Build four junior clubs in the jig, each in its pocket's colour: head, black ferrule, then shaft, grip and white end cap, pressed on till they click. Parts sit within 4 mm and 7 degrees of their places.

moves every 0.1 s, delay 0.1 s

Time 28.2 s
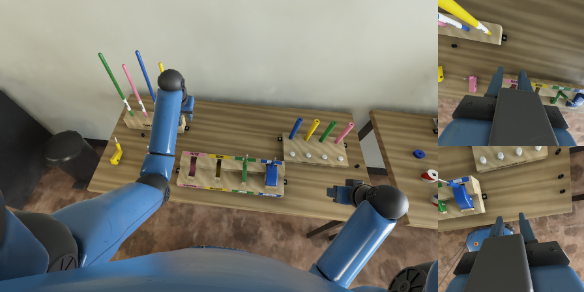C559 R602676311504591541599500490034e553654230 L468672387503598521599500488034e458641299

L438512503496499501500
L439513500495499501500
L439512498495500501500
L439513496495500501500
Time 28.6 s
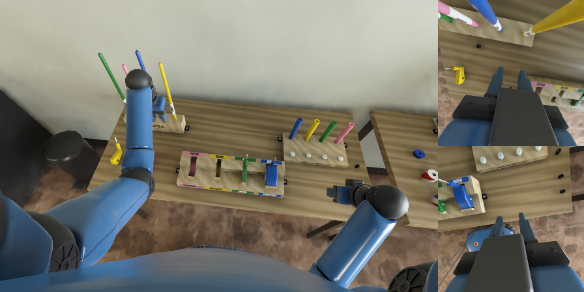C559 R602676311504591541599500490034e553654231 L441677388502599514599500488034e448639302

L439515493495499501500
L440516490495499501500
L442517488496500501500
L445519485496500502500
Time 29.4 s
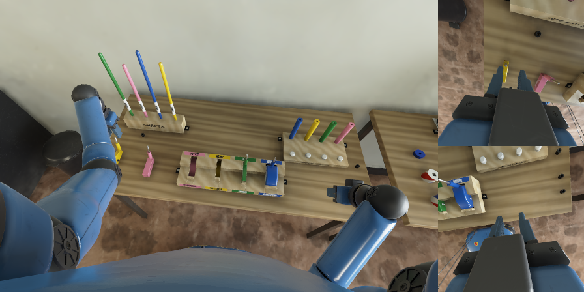C559 R602676311504591541599500490034e553654231 L393693378501600501599500489034e428632305

R501500500 L498504498
hold
hold
hold
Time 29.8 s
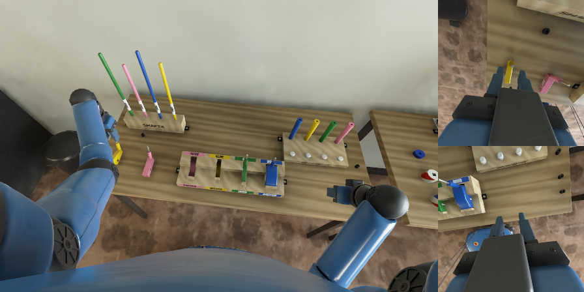C559 R602676311504591541599500490034e553654231 L391695377500600500599500489034e426632305

L501509500
L501520501
L500525501
L500526500
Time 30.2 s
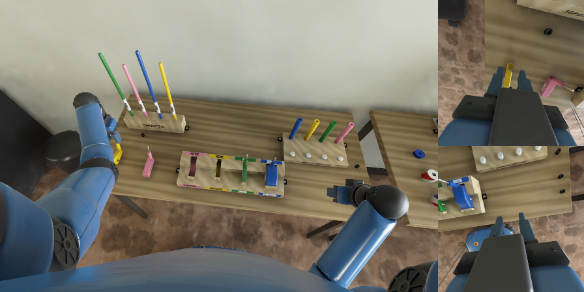C559 R602676311504591541599500490034e553654231 L391701377500600500599500489034e426631306

L500524500
L500519500
L500511500
hold
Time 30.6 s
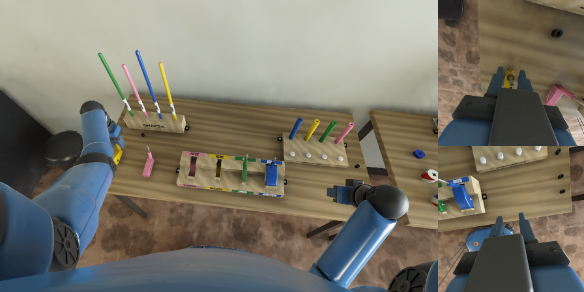C559 R602676311504591541599500490034e553654231 L391711377500600500599500489034e425629308

hold
hold
hold
L500499500500500500466
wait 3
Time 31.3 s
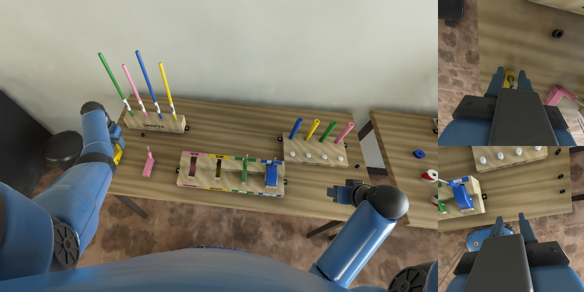C559 R602676311504591541599500490034e553654231 L391711377500600500599500489034e425629308

hold
hold
L500495500
L500486500
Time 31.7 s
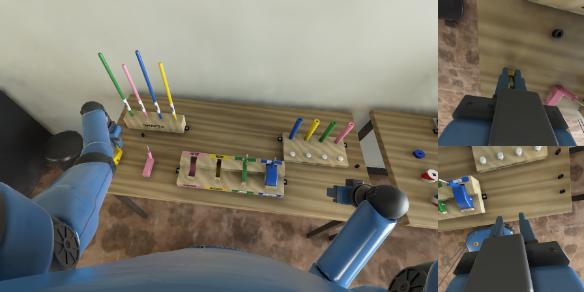C559 R602676311504591541599500490034e553654231 L391711377500600500599500489014e425629308

L504481497
L511484492500500499500
L522487486501500499500
L534486479501500498500
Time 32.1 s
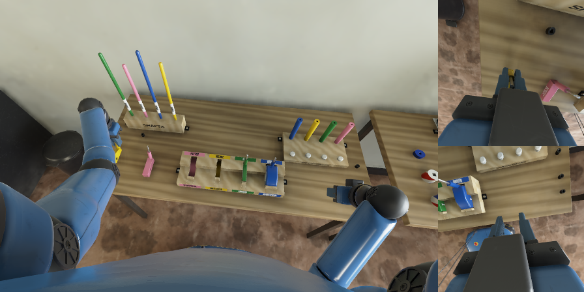C559 R602676311504591541599500490034e554654231 L393705375500600500599500489014e428633304

L545485475501500498500
L552484475501500497500
L557484477501500497500
L559484481501500497500
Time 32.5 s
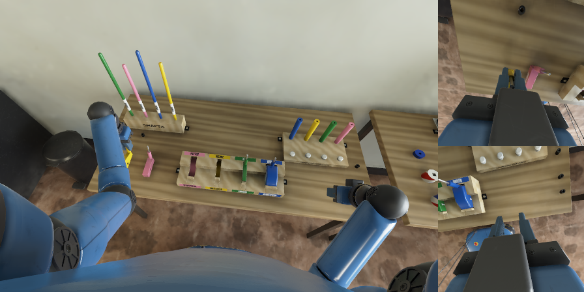C559 R602676311504591541599500490034e553654231 L412698366503600503599498489014e439645290

L560486484501500496500
L561488488501500496500
L563491490501500496500
L563492493501499496500
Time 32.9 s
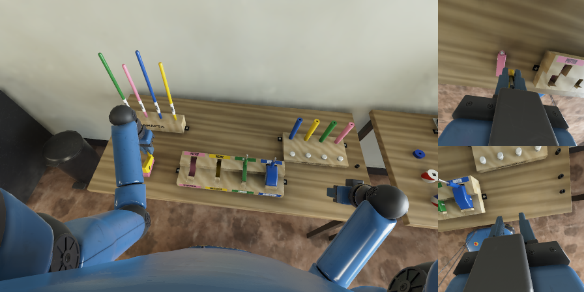C559 R602676311504591541599500490034e553654231 L437692359507600505599493489014e448650279

L564494495502499495500
L564496497502500495500
L564498499502500496500
L565500501502500496500
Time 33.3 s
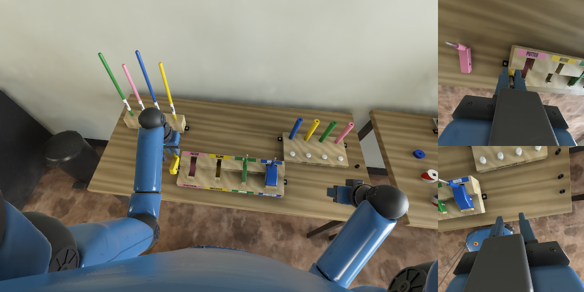C559 R602676311504591541599500490034e553654231 L465689357513599508599488490014e454652275

L565502502502500496500
L562504503502500496500
L554505503501500496500
L540506503501500497500
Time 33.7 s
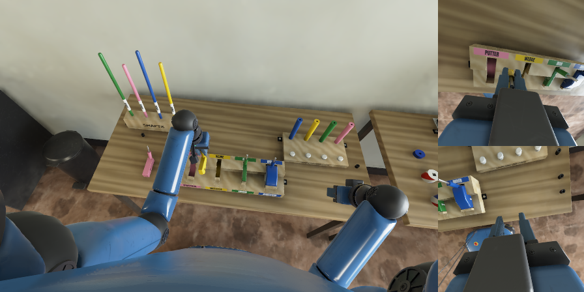C559 R602676311504591541599500490034e553654231 L492690357517598511598484489014e460651276

L524506502
L511504501
hold
hold
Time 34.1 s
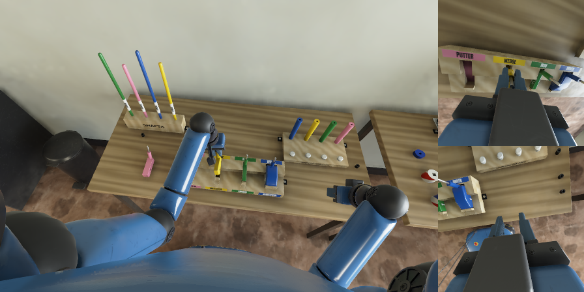C559 R602676311504591541599500490034e553654231 L504693358520597512598481489014e464650278

hold
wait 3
L500501500
L499503501
L499504501499500500500
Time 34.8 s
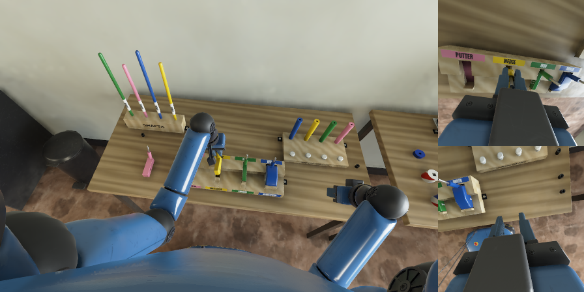C559 R602676311504591541599500490034e553654231 L504693358520597512598481489014e464650278

L500503500
L500503500
L499502500
L498501500
